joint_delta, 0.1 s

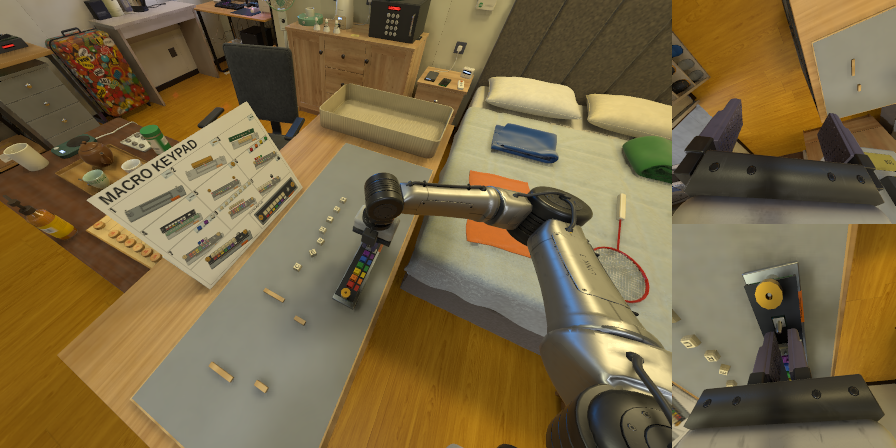R joints 67 58 -71 120 79 -95 118, 443 -269 63, 0 0 -100, -85 -53 0, 13. L joints 159 74 -129 117 118 -108 41, 351 407 337, 0 0 -100, 0 -100 0, 94. Torso joints 281. Base. Head -30 54. Camera 223 -36 570, 51 -29 -81, -50 -87 0

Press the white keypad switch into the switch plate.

R495500498500495504500487 L500501500500500499500500 B500500500 E501500
